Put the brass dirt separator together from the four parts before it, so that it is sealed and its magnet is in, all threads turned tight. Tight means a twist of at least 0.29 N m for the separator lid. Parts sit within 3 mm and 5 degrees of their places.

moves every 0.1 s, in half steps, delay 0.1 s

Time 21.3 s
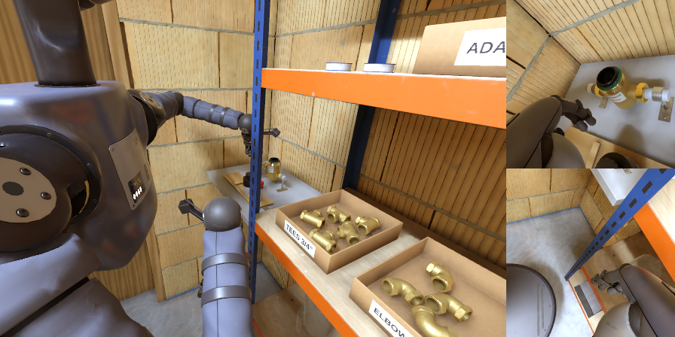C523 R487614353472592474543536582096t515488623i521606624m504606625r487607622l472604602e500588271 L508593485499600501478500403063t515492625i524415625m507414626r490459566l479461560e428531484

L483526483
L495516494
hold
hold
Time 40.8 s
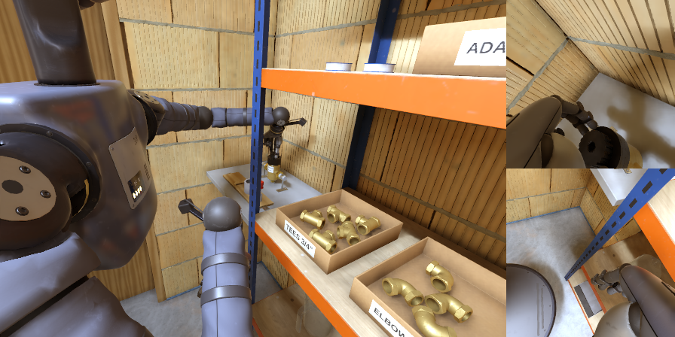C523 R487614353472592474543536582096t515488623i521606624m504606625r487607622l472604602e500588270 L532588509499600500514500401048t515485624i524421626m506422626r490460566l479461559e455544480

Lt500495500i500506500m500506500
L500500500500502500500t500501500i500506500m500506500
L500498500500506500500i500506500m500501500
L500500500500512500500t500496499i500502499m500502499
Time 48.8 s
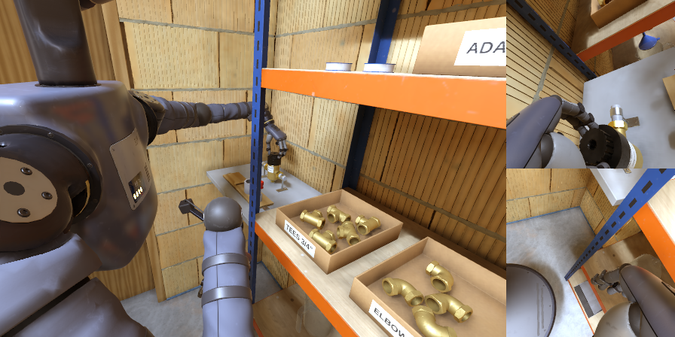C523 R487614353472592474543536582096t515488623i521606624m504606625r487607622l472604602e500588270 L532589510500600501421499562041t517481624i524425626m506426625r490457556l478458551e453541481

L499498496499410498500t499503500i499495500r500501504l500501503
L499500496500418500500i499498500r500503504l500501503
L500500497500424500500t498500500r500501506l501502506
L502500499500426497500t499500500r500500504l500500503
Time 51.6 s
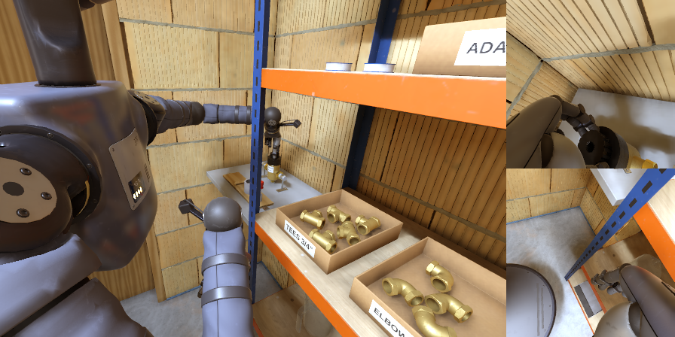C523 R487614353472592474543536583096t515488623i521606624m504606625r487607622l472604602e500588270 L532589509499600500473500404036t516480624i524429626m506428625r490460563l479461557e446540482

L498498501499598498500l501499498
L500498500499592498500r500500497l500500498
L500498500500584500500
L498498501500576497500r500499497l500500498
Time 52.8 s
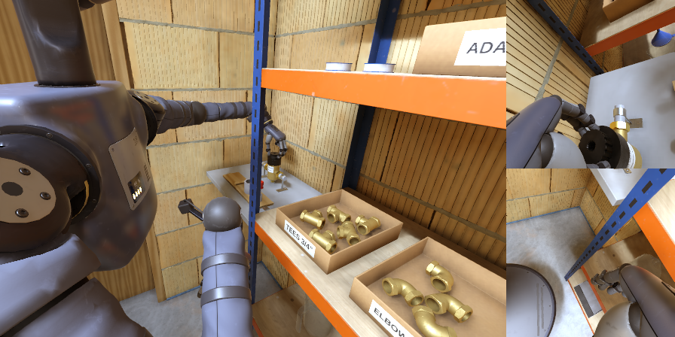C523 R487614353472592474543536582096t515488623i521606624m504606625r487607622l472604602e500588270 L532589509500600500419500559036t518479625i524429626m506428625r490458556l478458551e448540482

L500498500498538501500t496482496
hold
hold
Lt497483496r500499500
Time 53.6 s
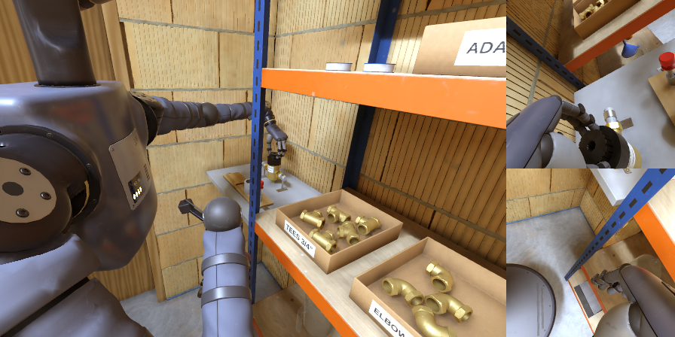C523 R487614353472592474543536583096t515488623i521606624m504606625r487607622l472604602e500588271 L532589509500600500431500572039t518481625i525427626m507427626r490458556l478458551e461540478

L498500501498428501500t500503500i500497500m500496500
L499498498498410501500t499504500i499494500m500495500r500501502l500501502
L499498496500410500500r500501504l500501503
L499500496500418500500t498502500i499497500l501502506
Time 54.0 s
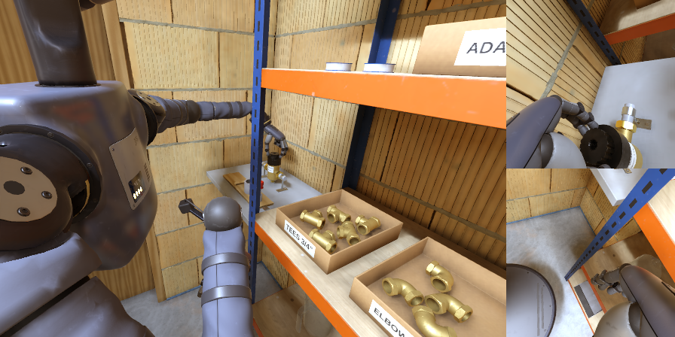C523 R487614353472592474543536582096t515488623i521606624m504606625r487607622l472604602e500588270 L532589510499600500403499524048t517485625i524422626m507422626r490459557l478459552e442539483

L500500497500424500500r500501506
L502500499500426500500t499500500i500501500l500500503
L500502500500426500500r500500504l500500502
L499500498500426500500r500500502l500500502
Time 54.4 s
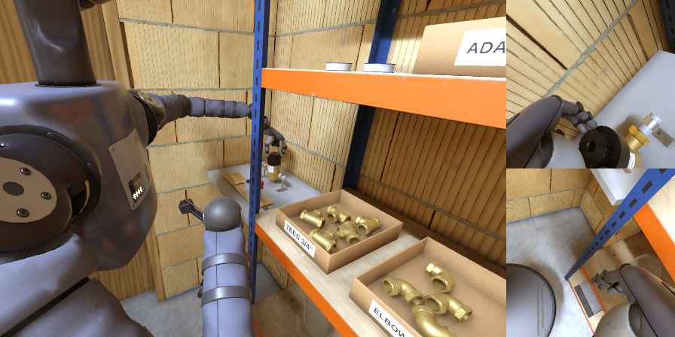C523 R487614353472592474543536582096t515488623i521606624m504606625r487607622l472604602e500588270 L532589509499600500406499467050t516486625i524420626m507421626r490460564l478460557e432533484

L500500500502418499500r500500502
L503500500502408499500e537516497
L503498500500400500500l501501501
L503500500500394500500
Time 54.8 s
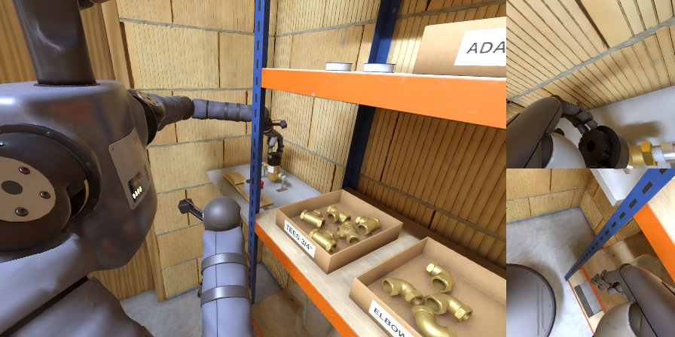C523 R487614353472592474543536583096t515488623i521606624m504606625r487607622l472604602e500588270 L532589509500600500445500416050t516486625i524421626m507421625r490460566l478460559e436535484

L500500500501402502500
L500500500500418503500e575524480
L499500498498446501500
L499500498501478502500
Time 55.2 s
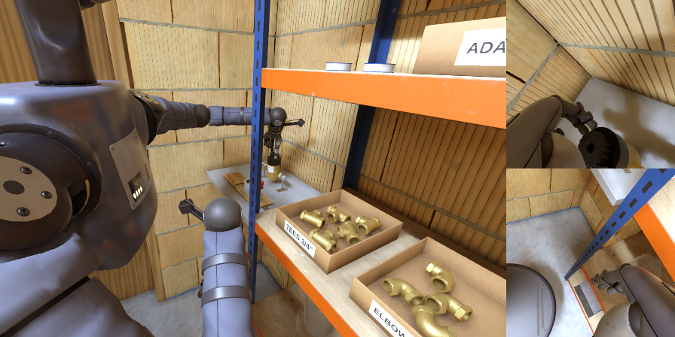C523 R487614353472592474543536582096t515488623i521606624m504606625r487607622l472604602e500588270 L532589510500600500509500400050t516486625i524421626m507421625r490460566l479461560e452542481

hold
L499500498498500501500
hold
L502500499500500500500t499499500i500502500m500501500
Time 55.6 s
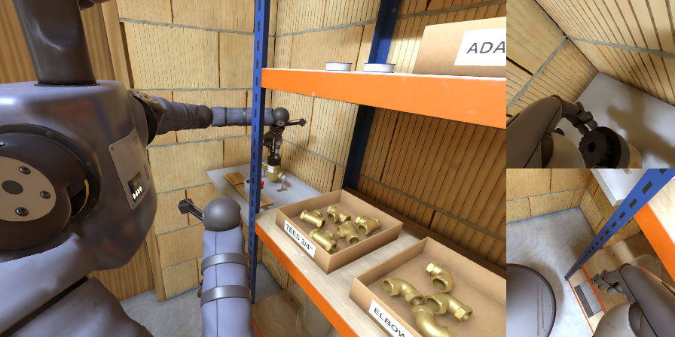C523 R486614353472592474543536582096t515488623i521606624m504606625r487607622l472604602e500588270 L532589510500600500514500401050t516486625i524421626m507421625r490460566l479461560e455542480

Lt499495500i500506500m500505500
Lm500505500
L500500500500502500500t500495500i500507500m500505500
Lt500500499i500507500m500505500
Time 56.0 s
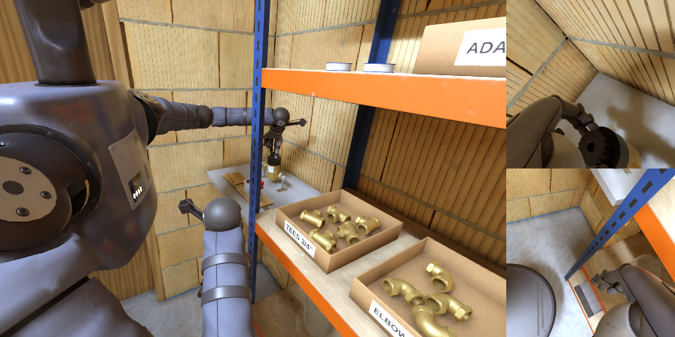C523 R487614353472592474543536582096t515488623i521606624m504606625r487607622l472604602e500588270 L532589509500600500514500401041t515482625i524426626m507425625r490460566l479461560e455542480

L498500501500504500500i500504500m500505500
L500500500500508500500t500498499i500503499m500501499
L500500497500520500500t500489499i499505499m500502499r500500499l500499499
L500500497500540500500t501482497i499508498m500504498r500500497l500500497
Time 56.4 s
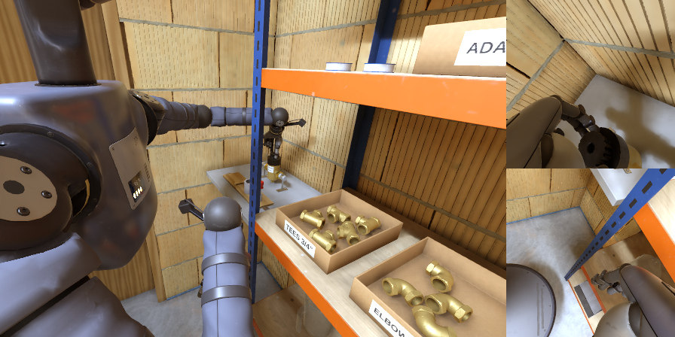C523 R487614353472592474543536582096t515488623i521606624m504606625r487607622l472604602e500588270 L532589510499600500508500400039t515483624i524429626m507428625r490460566l479461560e454542480

L499498498499566498500t501480497i499510498m499507498
L498498501499590498500t501482497m499508498r500500497l501500497
L498498501500600500500i499512497r500500497l501499497
L498500501500600500500t500482496r500500497
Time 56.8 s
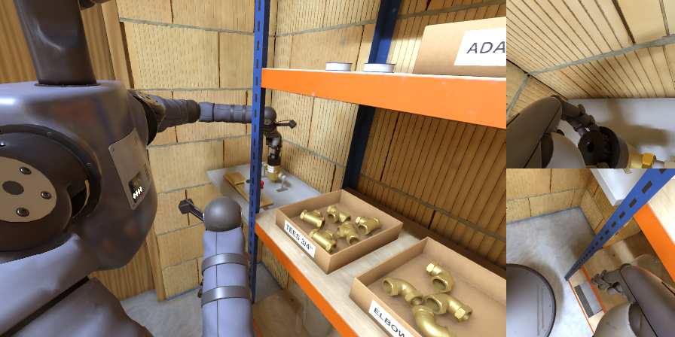C523 R487614353472592474543536582096t515488623i521606624m504606625r487607622l472604602e500588270 L532589509499600500454500411037t516480625i524429626m506428625r490460562l479461556e442538483

L500500500499596498500m500507498r500500497l500500498
L498498501499584498500r500500497l500500498
L498498501499576498500
L498498501499574498500r500499498l500499498
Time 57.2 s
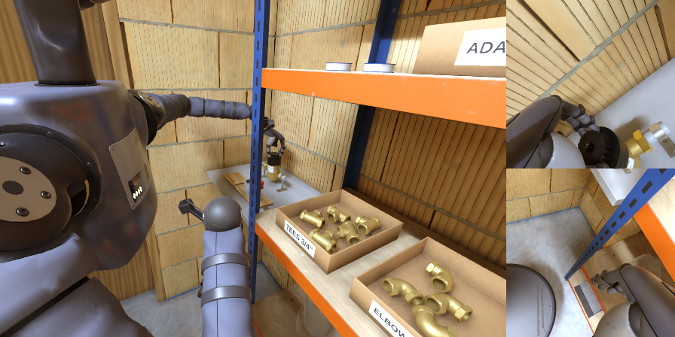C523 R487614353472592474543536582096t515488623i521606624m504606625r487607622l472604602e500588270 L532589509499600500411499454037t516481624i524429626m506429625r491460559l479460554e432533484

L500498503499574498500e518504500
L500498503500572500500
L500498503500576500500t499482496r499499499l500499499
L500498503500586500500
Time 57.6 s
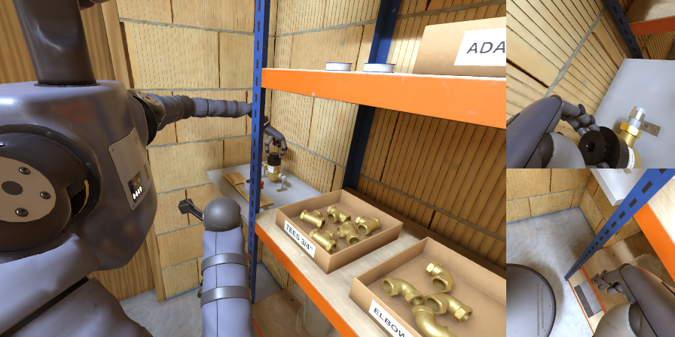C523 R487614353472592474543536582096t515488623i521606624m504606625r487607622l472604602e500588270 L532589509499600500401499515037t516481624i524429626m506429625r491459557l479459552e436534484

L501498504499590498500
L501498504499580498500m500507498r500499499
L500498503500564500500
L500498500500534500500
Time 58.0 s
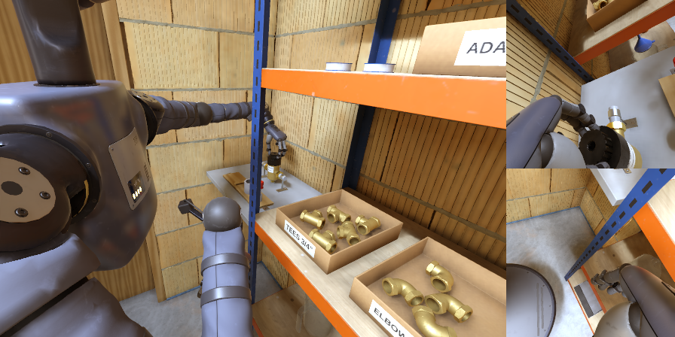C523 R487614353472592474543536583096t515488623i521606624m504606625r487607622l472604602e500588270 L532589509500600500428500569037t517480624i525429626m506429625r490458556l478459551e454540480

L500498500498510501500
hold
hold
L501498502500498500500t498489498i499508499m500505499r500499500
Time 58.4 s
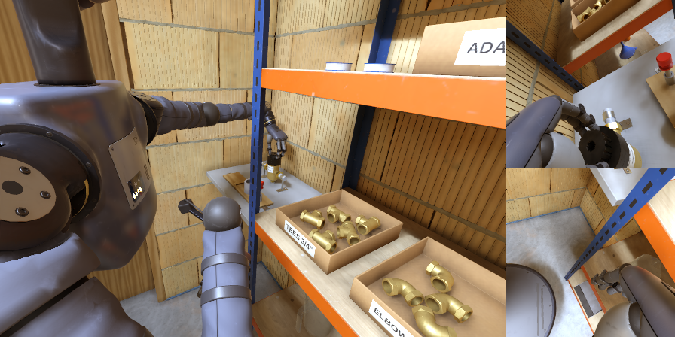C523 R486614353472592474543536583096t515488623i521606624m504606625r487607622l472604602e500588270 L532589509500600500435500576037t516480624i525429626m506428625r490458556l478459551e462540478

L500498503500492500500t500497500i500502500m500501500r500499500
L500500503500474500500t500501500i500499500m500499500r500501500
L500500503501452502500t500502500i500498500m500498500r500501500
L498500501500428503500t500503500i499497500m500497500
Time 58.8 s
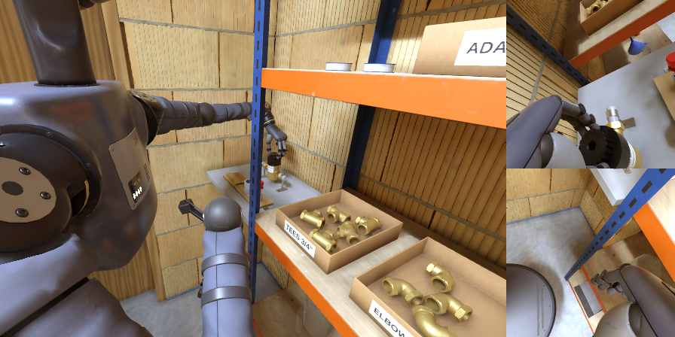C523 R487614353472592474543536583096t515488623i521606624m504606625r487607622l472604602e500588270 L532589510500600501425500566040t516482625i525427626m506427626r490458556l478459551e457540480

L499498498497412500500t500505500i499494500m500495500r500500501l500500501e399468523
L499498498499412498500t499503500i499493499r500500503l500500503
L497500497500420500500i499496499r500501504l500501503
L500502497500426500500i499500500r500501507l501502505
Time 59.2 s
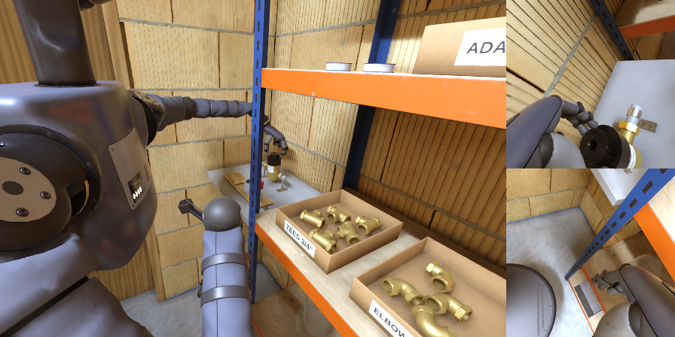C523 R486614353472592474543536582096t515488623i521606624m504606625r487607622l472604602e500588270 L532589510499600500400499510050t516486625i524420626m507422626r490458558l478459553e438535484

L502502499499428498500i500501500l500501503
L502500499499428498500i500501500r500500504l500500503
L500500500500426500500r500500502l500500502
L500500500501418502500r500500502
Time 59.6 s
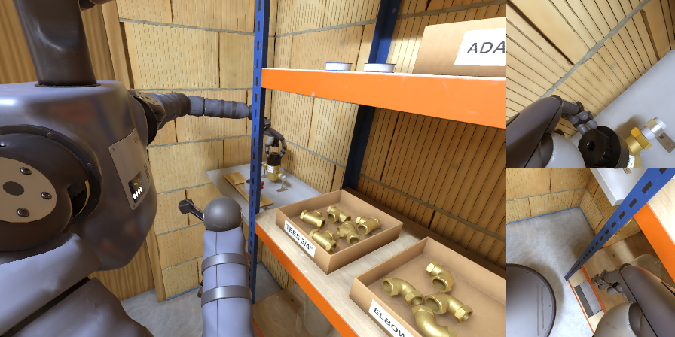C523 R487614353472592474543536582096t515488623i521606624m504606625r487607622l472604602e500588270 L532589509499600499410499457050t515486625i524421625m507421626r490459565l478460557e432532485

L502500499500410500500
L503500500500402500500l500500501
L501500502501396502500
L501498502501400502500
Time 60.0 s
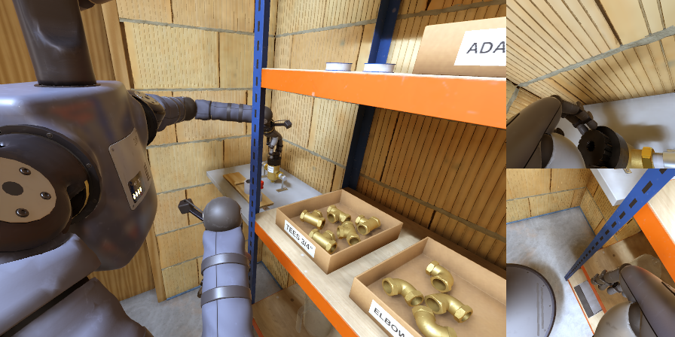C523 R487614353472592474543536582096t515488623i521606624m504606625r487607622l472604602e500588271 L532589509500600499459499409050t515486625i524421625m507421626r490459566l478460559e439536484

L500498500501414502500l501501501
L499500498500440503500
L499500498498472501500
L499500498500492500500
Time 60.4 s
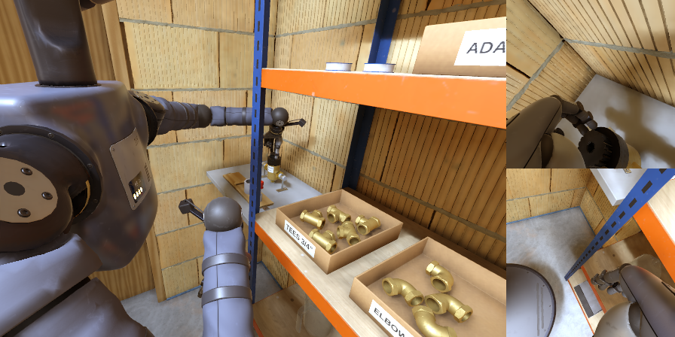C523 R487614353472592474543536582096t515488623i521606624m504606625r487607622l472604602e500588271 L532589509500600500512500401050t515486625i524421625m507421626r490459566l479461560e453542480

L499500498
hold
Lt500495500i500505500m500506500
hold
L500500500t500495500i500505500m500506500
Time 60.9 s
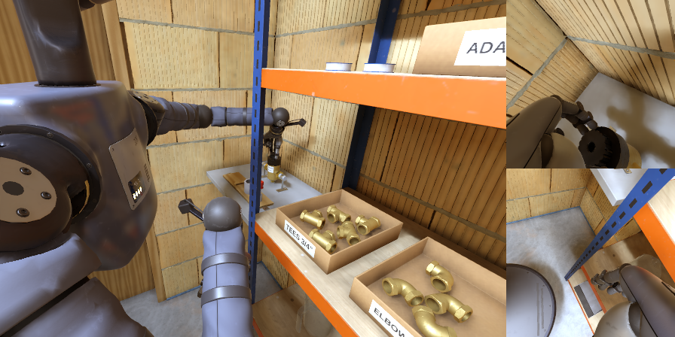C523 R487614353472592474543536582096t515488623i521606624m504606625r487607622l472604602e500588271 L532589509500600500514500401048t515485625i524422625m506423626r490460566l479461560e454542480

L500500500500502500500t500495500i500505500m500506500
L500500500500504500500t499500500i500505500m500501500
L500500500500506500500t500499500i500501500m500502499
L500500500500518500500t500488498i499505499m500506498r500500499l500500499e482486507
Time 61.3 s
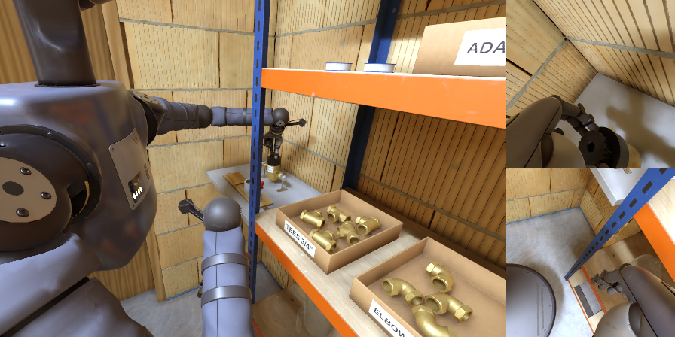C523 R487614353472592474543536582096t515488623i521606624m504606625r487607622l472604602e500588270 L532589510500600500512500401039t515482625i524428626m506428626r490460566l479461560e454542480

L499500498500536500500t502475494i499510497m499512496r500500497l500500497
L499500498500558500500t502467490i498515496m499516495
L500500500498580501500m500516494r500500497l501500497
L500498500497594500500t501475493i499513497m500513496r500500497l501499497
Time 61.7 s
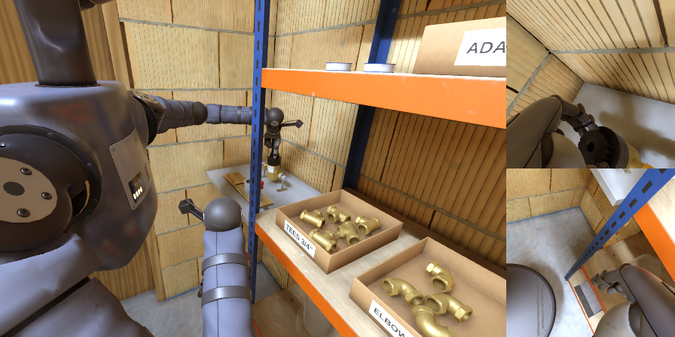C523 R487614353472592474543536582096t515488623i521606624m504606625r487607622l472604602e500588270 L532589509500600500492500400036t516480624i524428625m506429625r490460564l479461558e447539482

L500498500499600498500
L500498500500596497500t501471492i498514497m500515495r500500497l500500498
L498498501499584498500t501468490i498516496m500516494r500500497l500500498
L498498501499576498500l500500498
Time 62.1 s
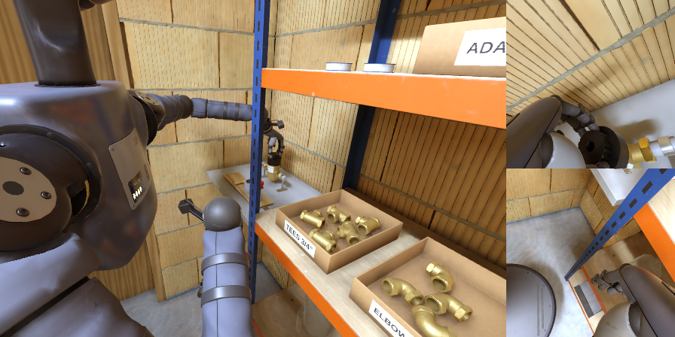C523 R487614353472592474543536582096t515488623i521606624m504606625r487607622l472604602e500588270 L532590509499600500423499436036t516479624i524429625m505429625r491460561l479460554e434533484

L500498500499574498500t500469490r499499497l500499498
L500498500500572500500
L500498503500572500500
L500498503500578500500t500471491i498514496m500515495r500499499l500499499
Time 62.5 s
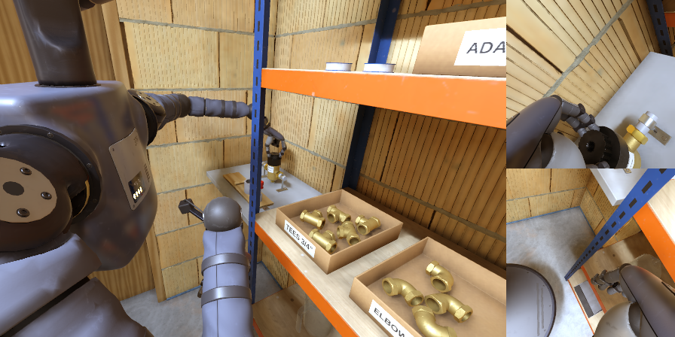C523 R487614353472592474543536582096t515488623i521606624m504606625r487607622l472604602e500588270 L532590509499600500402499481035t517479624i524429625m506429625r490459558l479460552e433533484

L500498503500584500500t499470491i498515496
L500498500499580498500t498469490i498516496m500515495r500499499l500499499e577522489
L500498500500570500500t495469490r500499499
L499498498500550500500t492469490m501514495
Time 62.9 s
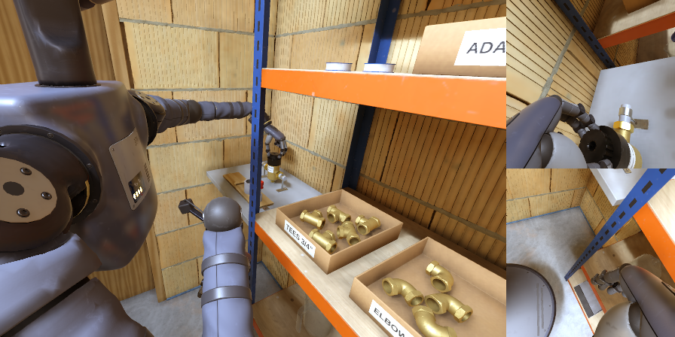C523 R487614353472592474543536582096t515488623i521606624m504606625r487607622l472604602e500588270 L532590510500600500408500538035t521479624i524429625m505430625r490458556l478459551e445539483

L497498497500524500500
Lt487470490
hold
Lt488471490
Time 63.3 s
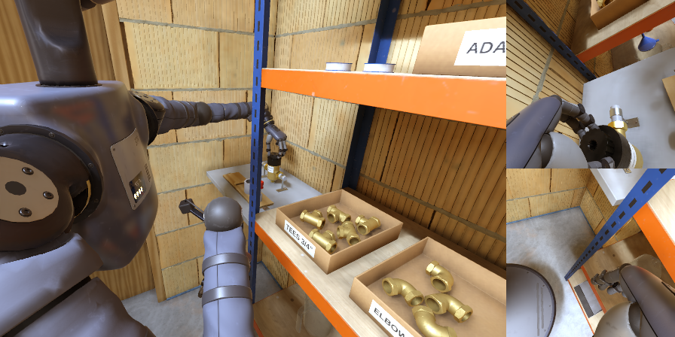C523 R487614353472592474543536582096t515488623i521606624m504606625r487607622l472604602e500588270 L532590510500600500422500562034t525478624i524428625m505431625r490458556l478458551e453540481

L497496497t495486497i499508498m501506498
L497494497t500501500i500499500m500499500
L497492497t500502500i500498500m500498500
L497492497t499503500i500498500m500497500
L497484497t499503500i500497500m500497500
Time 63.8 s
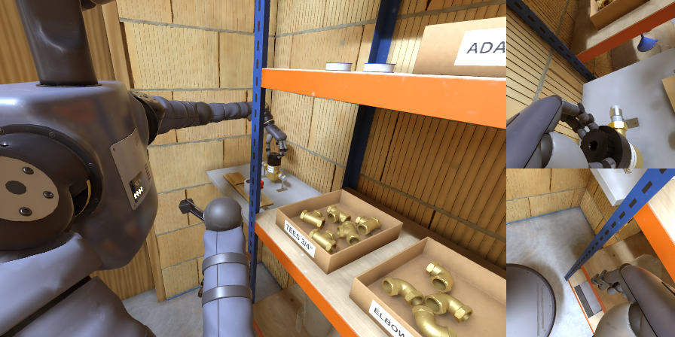C523 R487614354472592474543536582096t515488623i521606624m504606625r487607622l472604602e500588270 L532589510500600500422500563038t525481624i524426626m504428626r490458556l478458551e453540481

L499474498t497504500i500496500m501495500r500501502l500501502
L494476484500498500500t494503500i500498500m501495500r500501503l500501503
L484488456500492500500t493501500i500499500m501497500r500502507l501502506
L473502431500488500500t494500500m501499500r500501506l500501504
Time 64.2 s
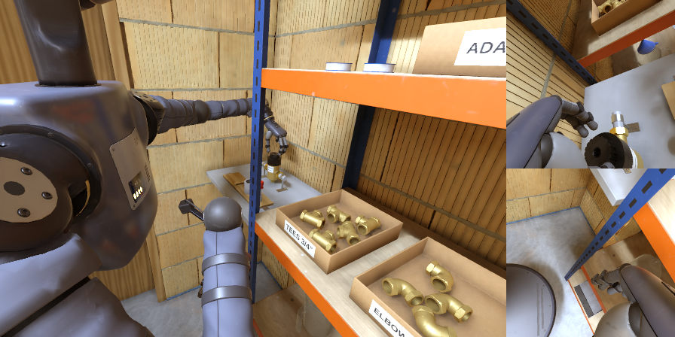C523 R487614353472592474543536582096t515488623i521606624m504606625r487607622l472604602e500588270 L532585507500600500422500562046t521484624i524423625m505423626r490459558l478459553e451538482

L466512414500486500500t496500500
L465518406500486500500r500500502l500500502
L465522406497486500500r500500502
L466526408497484500500r500500502
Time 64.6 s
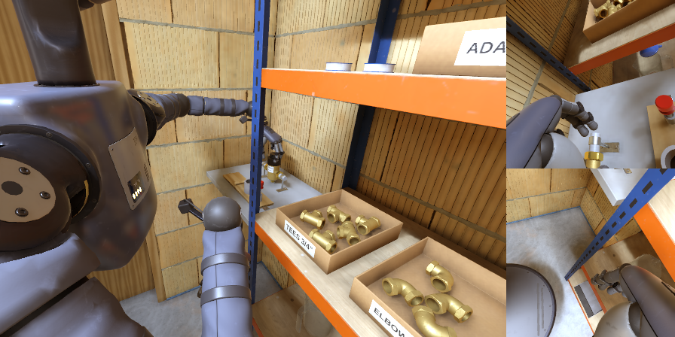C523 R486614353472592474543536582096t515488623i521606624m504606625r487607622l472604602e500588270 L524587488500600501416499554047t516484624i524423625m506423626r490460564l478460557e432533484

L467526409500484500500r500500502l501500502
L468524417500488500500
L472520427497490500500
L480520446497492500500
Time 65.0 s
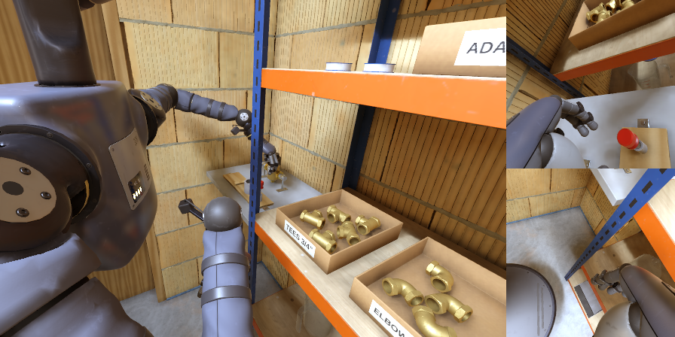C523 R487614353472592474543536582096t515488623i521606624m504606625r487607622l472604602e500588270 L518592471500600501411499545047t516484624i524423625m506423626r490460566l479460559e421525484

L490520469500494500500
L495516485
hold
hold
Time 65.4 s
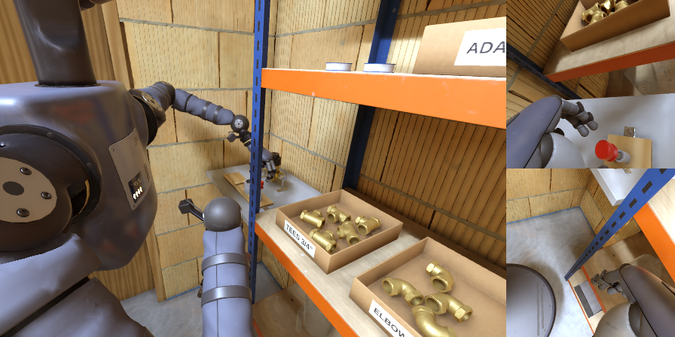C523 R487614353472592474543536582096t515488623i521606624m504606625r487607622l472604602e500588270 L515597463500600500409500541047t516484624i524423625m506423626r490460566l479460559e419523484

L500500500t499499500i500501500m500501500
L500508500t499495500i500505500m500505500
L500518500
L500524500t500495500i500505500m500505500
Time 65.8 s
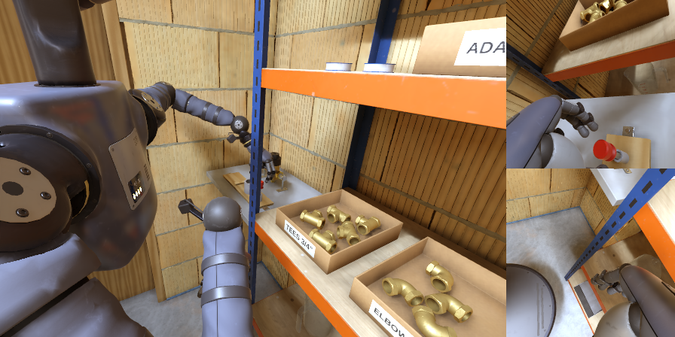C523 R487614353472592474543536582096t515488623i521606624m504606625r487607622l472604602e500588270 L515597463500600500409500541044t515483624i524424626m506424626r490460566l479460559e419523484

L500522500t500496500i500505500m500505500
L497516500t500496500i500505500m500505500
L499510498t500496500i500506500m500506500
L500504500t500496500i500506500m500506500
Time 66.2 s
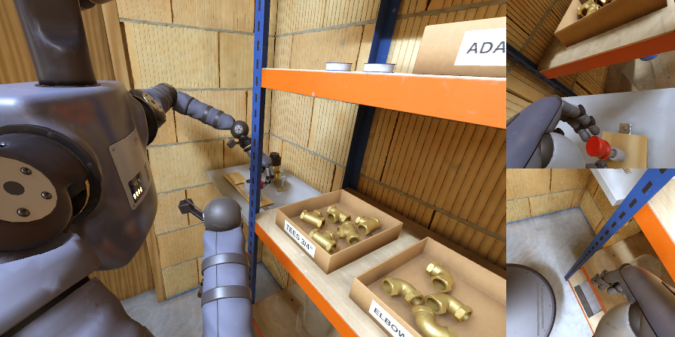C523 R487614353472592474543536582096t515488623i521606624m504606625r487607622l472604602e500588270 L515602463500600500409500541031t515477624i524431626m506431626r490460566l479460559e421525484

Lt500496500i500506500m500506500
Lt500495500i500506500m500506500
Lt500498500i500506500m500506500
Lt500495499i499503499m500502499
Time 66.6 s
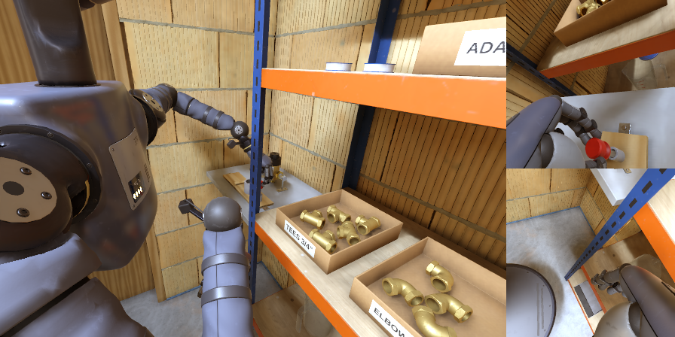C523 R487614353472592474543536582096t515488623i521606624m504606625r487607622l472604602e500588270 L515603463500600500409500541021t515474625i524438626m506438626r490460566l479460559e421525484

Lt501485496i499506498m500505497r500500497l500500498
L500498500t502476492i498509496m500509495
L500486500i498510496m500510495r500500497l500500497
L499470498t502476493i498513496m499512495r500500497
